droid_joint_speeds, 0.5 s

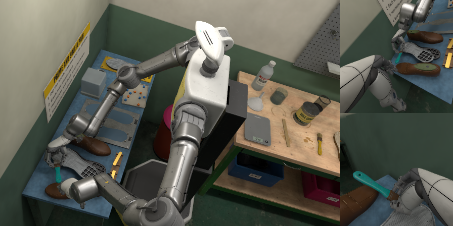R joints 56 -1 -89 57 29 -23 83, 588 285 58, -21 45 -87, 89 46 2, 22, tips 16 32 133, 26 70 135, 7 70 135, -11 46 60. L joints 7 101 -45 128 64 -27 15, 420 468 201, -15 9 -98, -83 53 18, 86, tips 10 0 134, 25 -102 136, 7 -102 136, -11 -103 131. Torso joints 890. Base. Camera 231 931 1439, -6 -64 -76, -95 -18 24

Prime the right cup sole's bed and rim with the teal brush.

[-0.10, 0.51, 0.10, 0.91, -0.21, -0.36, 0.10, 0.93, 0.000, 0.000, 0.000, 0.000, 0.000, 0.000, 0.000, 0.000, 0.000, 0.000, 0.000, 0.000, 0.00, 0.00, 0.00, 0.00, 0.00, 0.00, 0.00, 0.17, 0.000, 0.000, 0.000, 0.000, 0.000, 0.000, 0.000, 0.000, 0.000, 0.000, 0.000, 0.000, 0.001, 0.000, 0.000, 0.000]
